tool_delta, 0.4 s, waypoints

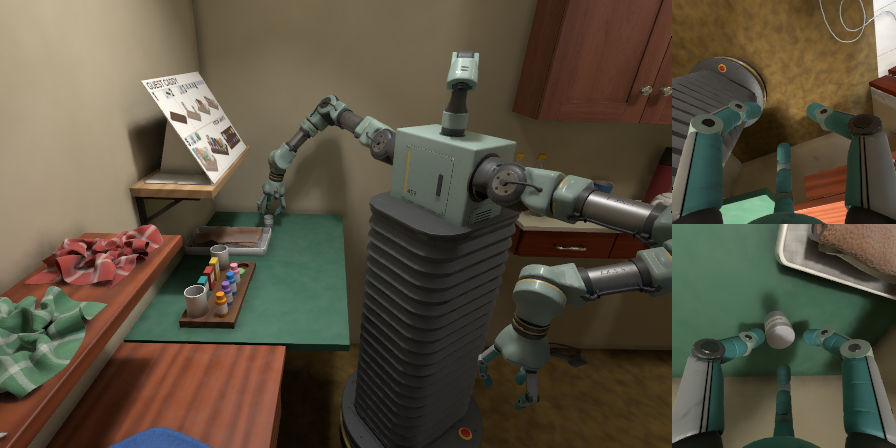R -265 634 1460, -24 97 6, -94 -24 24, 50, tips 0 -33 147, 28 17 146, -29 16 146. L 373 607 538, 0 100 0, 8 0 -100, 60, tips 0 38 146, 33 -19 146, -33 -19 146. Base. Camera 1511, 2 43 90, 100 -4 0

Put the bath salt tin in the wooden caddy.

R499491533500500500501i500500500m500500500 L500500500500500500499t500500500i500500500m500500500 B500500500
